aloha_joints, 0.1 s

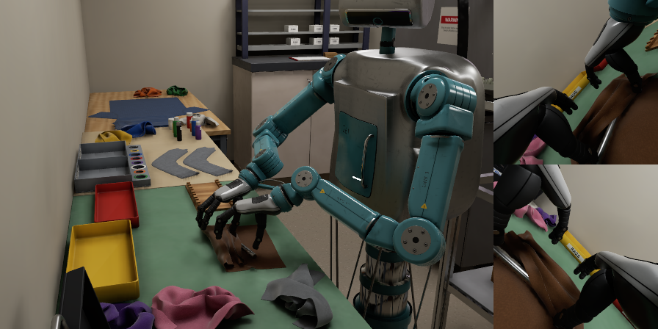R joints 45 32 -76 112 -7 -66 71, 489 -59 34, 33 8 -94, 91 23 34, 80, tips 15 0 124, 21 94 126, 4 94 125. L joints 24 24 -51 118 -9 -66 46, 467 60 52, 33 -9 -94, -91 25 -34, 80, tips 15 1 125, 21 -94 126, 4 -95 125. Torso joints 340. Base. Camera 749 1102 589, -27 -91 -31, -96 28 0
[0.416, 0.427, -0.889, 2.066, -0.153, -1.158, 0.809, 0.83, 0.015, 0.001, 0.125, 0.021, -0.094, 0.126, 0.004, -0.095, 0.125, 0.793, 0.555, -1.321, 1.947, -0.115, -1.145, 1.237, 0.83, 0.015, 0.000, 0.124, 0.021, 0.094, 0.126, 0.004, 0.094, 0.125, 0.340, 0.000, 0.000, 0.000]

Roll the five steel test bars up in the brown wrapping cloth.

[0.387, 0.429, -0.898, 2.071, -0.183, -1.149, 0.820, 0.84, 0.015, 0.001, 0.125, 0.021, -0.094, 0.126, 0.004, -0.095, 0.125, 0.794, 0.554, -1.321, 1.945, -0.113, -1.144, 1.236, 0.83, 0.015, 0.000, 0.124, 0.021, 0.094, 0.126, 0.004, 0.094, 0.125, 0.340, 0.000, 0.000, 0.000]
